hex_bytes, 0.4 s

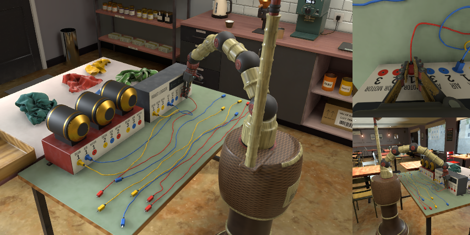R 81 1066 2091, -16 98 9, -55 -1 -84, 13. Base. Camera 1135, 1 51 86, 100 -1 0

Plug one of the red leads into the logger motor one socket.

89F80A8277FB8AE800D25808800806
